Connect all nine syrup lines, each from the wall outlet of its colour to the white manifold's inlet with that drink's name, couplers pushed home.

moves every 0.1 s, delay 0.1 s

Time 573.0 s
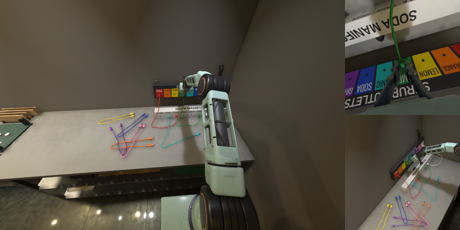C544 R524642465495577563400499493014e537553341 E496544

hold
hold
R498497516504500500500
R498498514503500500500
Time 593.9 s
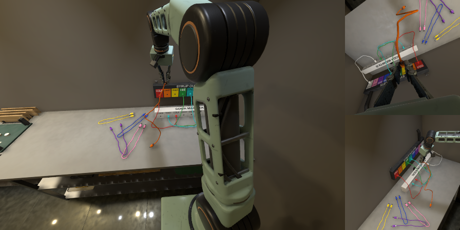C544 R491581403503594533400500510014e516509296 E496544

R498544533511496499500
R496544533511496500500
R495544532511496500500
R496543532511497500500
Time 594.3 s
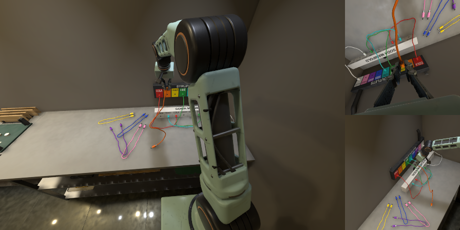C544 R491600417502588547400500504014e514514304 E496544

R495544532511497500500
R495544532511496500500
R495543532510496501500
R496542531509497501500
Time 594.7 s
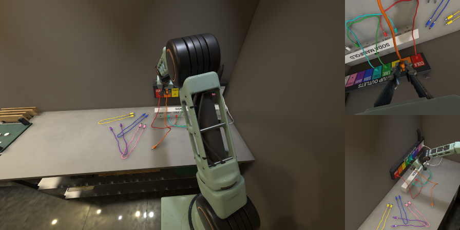C544 R490619431500580560400501499014e509523314 E496544

R497540531509497501500
R495536531507497501500
R496531530504498500500
R496524526502498500500
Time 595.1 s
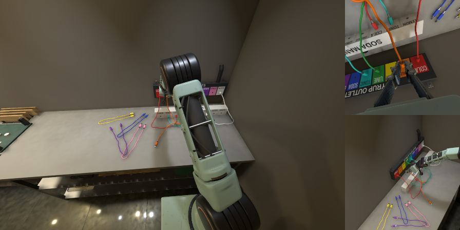C544 R489636444496574568400500494014e505537325 E496544

R496517519
R498509510
hold
hold
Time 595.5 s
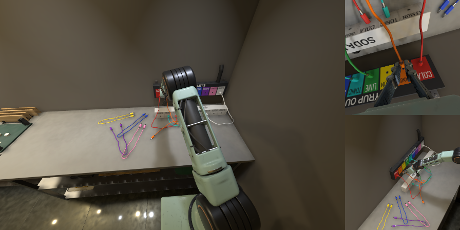C544 R489642451495573568400500493014e506543329 E496544

hold
hold
hold
R502501508500499500500
R505502515499499500500
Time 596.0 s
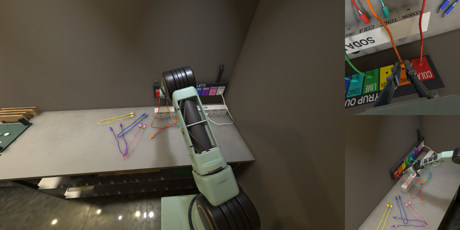C544 R488642451495573568400500493014e506544330 E496544

R505502515499499500500
R502500510
R499499508
R499500510501500500500
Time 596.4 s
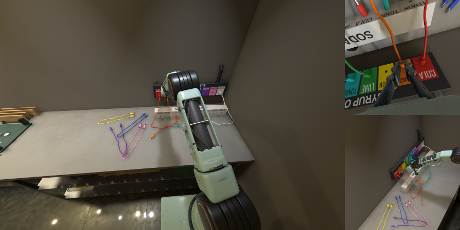C544 R490642457494573568400500491014e510548334 E496544

R499499512502500500500
R499497512503500501500
R499496513503500501500
R498496515
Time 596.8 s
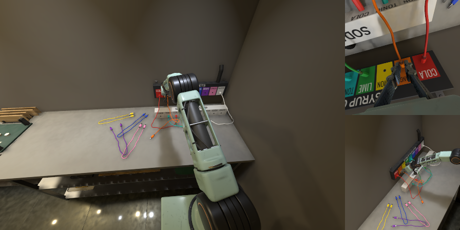C544 R490643460494573568400500492014e510551336 E496544

R498495517504500500500
R498495516506500501500
hold
hold
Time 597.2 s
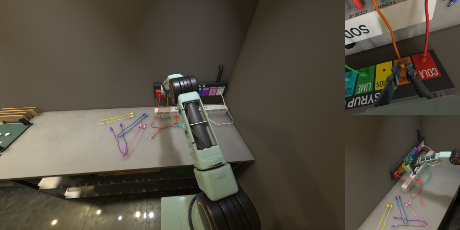C544 R490643462495573568400500492014e510552337 E496544

R498497516504499501500
R498498514
R499499509502500500500
R499499504500500500500
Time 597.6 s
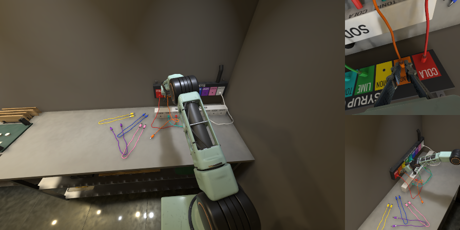C544 R489643462494573568400500492014e510552337 E496544

R499499501
R500499500500500500500
R500499499
hold
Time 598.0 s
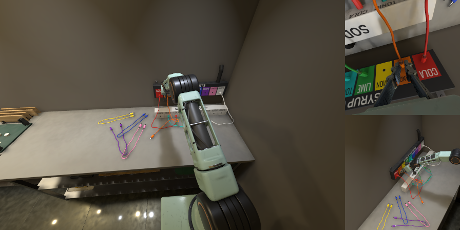C544 R490643460494574567400500492014e511551336 E496544

hold
R500499499500500500515
hold
hold
hold
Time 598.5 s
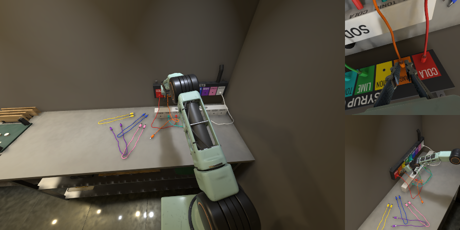C544 R490642460494574568400500492028e510551336 E496544

R500499499500499500500
R501492490499496500500
R501484479499492500500
R500483472499487500500
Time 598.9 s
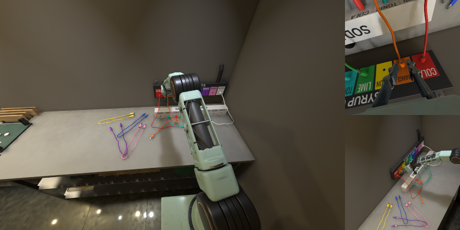C544 R490640457492574567401500488029e515545333 E496544

R495487470498482500500
R493492473497480499500
R491495475498480499500
R489498477498480499500
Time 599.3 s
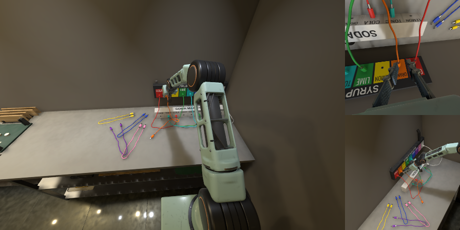C544 R488635446476575561407501463029e532537330 E496544

R490501478498480499500
R491503479497480500500
R491505479497480500500
R491506479498480499500
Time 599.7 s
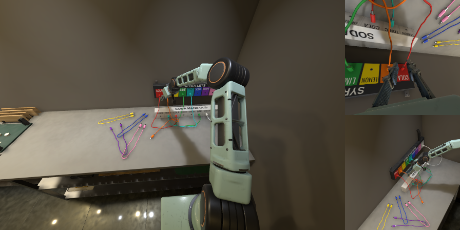C544 R483634436461577550422500438029e548540331 E496544

R490507478498480499500
R491507478498480499500
R492507479499480499500
R491508479499480499500
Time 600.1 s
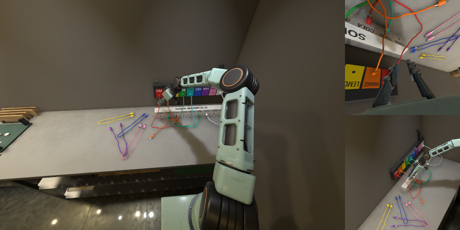C544 R480637427450579535443500418029e558547333 E496544

R491509480499481499500
R491509480499481498500
R492509479499480498500
R491509479499480499500e503521508
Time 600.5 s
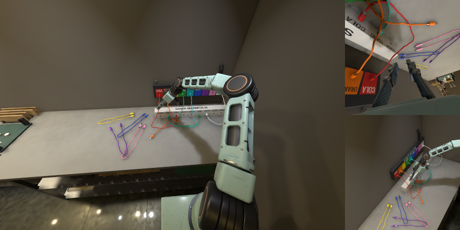C544 R476640418444580519470501405029e561555336 E496544

R492511480499481499500e501521508
R492511480499481498500e496518508
R491510479499481498500
R492510480500481498500
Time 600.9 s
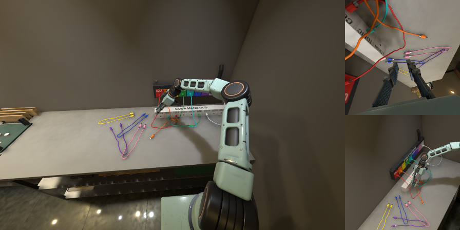C544 R472645409442582501499500400029e560563339 E496544

R493511481500480498500
R492512481500480498500
R492512482500481498500
R493512481500481498500
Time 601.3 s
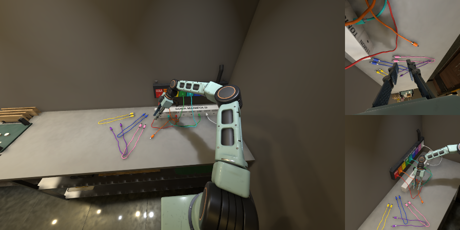C544 R469650400447583485528500404029e554568342 E496544

R493513481500481498500
R493515483501481498500
R493515484501480498500
R494515484501481499500
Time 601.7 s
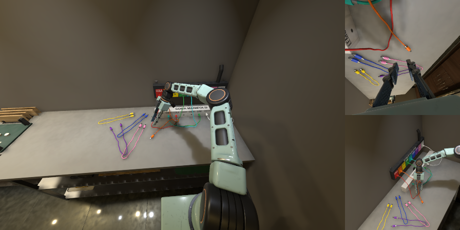C544 R466656392455585471554500416029e546574345 E496544

R494516484501481499500
R495516485501482498500
R495516487501483498500
R496515491501486499500
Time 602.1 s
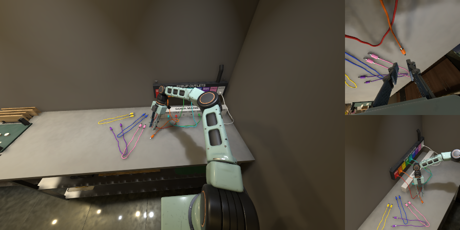C544 R463662385467586462576500434029e538578346 E496544

R498513495501490500500
R500507498500495500500
hold
hold
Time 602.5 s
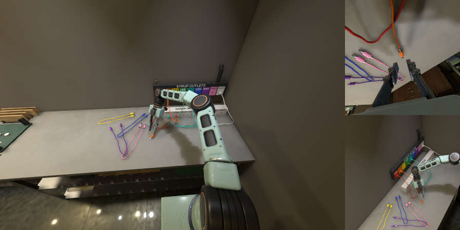C544 R463667383472586458583500445029e535581347 E496544

hold
R501511501
R503522502
R503526502500501500500
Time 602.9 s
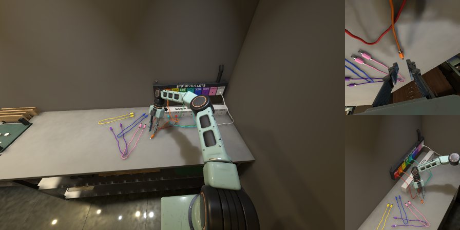C544 R463672384472586458583500445029e534584347 E496544

R502522501
R501518500e500512500
R500514500e499510500
R500508501e499505500
